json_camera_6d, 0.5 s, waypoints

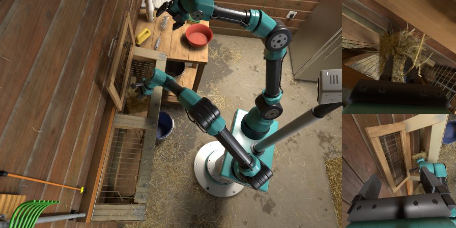R -18 -444 1000, -68 23 69, 72 35 60, 94. L -196 -124 1299, -61 43 66, -25 -90 36, 26. Camera 2135, 4 -40 -92
{"right": {"position": [-0.018, -0.444, 1.000], "rotation": [0.105, -0.910, 0.400, 0.722, 0.347, 0.598], "gripper": 0.094}, "left": {"position": [-0.196, -0.124, 1.299], "rotation": [-0.750, -0.053, -0.659, -0.252, -0.899, 0.358], "gripper": 0.026}}

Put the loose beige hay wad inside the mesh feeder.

{"right": {"position": [-0.018, -0.444, 1.000], "rotation": [0.105, -0.910, 0.400, 0.722, 0.347, 0.599], "gripper": 0.094}, "left": {"position": [-0.200, -0.122, 1.303], "rotation": [-0.789, -0.295, -0.539, -0.031, -0.857, 0.514], "gripper": 0.017}}
